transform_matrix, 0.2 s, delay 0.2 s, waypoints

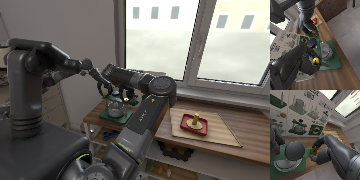R 585 -45 153, 0 0 -100, 86 -51 1, 24, tips 14 27 124, 24 67 125, 6 66 125, -9 42 56, -22 42 51. L 586 111 153, 0 0 -100, -30 95 0, 25, tips 14 -26 124, 24 -66 126, 6 -67 125, -10 -41 57, -22 -41 51. Base. Camera -25 -341 539, 84 33 -43, 38 -93 3
right matrix: 0.514 0.858 0.005 0.585 0.858 -0.514 -0.002 -0.045 0.001 0.005 -1.000 0.153; gripper: 0.024; thumb: 0.014 0.027 0.124; index: 0.024 0.067 0.125; middle: 0.006 0.066 0.125; ring: -0.009 0.042 0.056; little: -0.022 0.042 0.051
left matrix: -0.954 -0.301 0.002 0.586 -0.301 0.954 0.003 0.111 -0.003 0.002 -1.000 0.153; gripper: 0.025; thumb: 0.014 -0.026 0.124; index: 0.024 -0.066 0.126; middle: 0.006 -0.067 0.125; ring: -0.010 -0.041 0.057; little: -0.022 -0.041 0.051
base: 0.000 0.000 0.000

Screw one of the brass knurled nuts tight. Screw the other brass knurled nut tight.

right matrix: -0.283 0.959 -0.002 0.585 0.959 0.283 0.000 -0.046 0.001 -0.002 -1.000 0.154; gripper: 0.034; thumb: 0.014 0.022 0.124; index: 0.024 0.071 0.125; middle: 0.006 0.071 0.125; ring: -0.010 0.041 0.060; little: -0.022 0.041 0.053
left matrix: -0.425 -0.905 0.002 0.585 -0.905 0.425 0.004 0.111 -0.004 0.000 -1.000 0.152; gripper: 0.033; thumb: 0.015 -0.022 0.124; index: 0.024 -0.071 0.126; middle: 0.006 -0.071 0.125; little: -0.021 -0.041 0.051
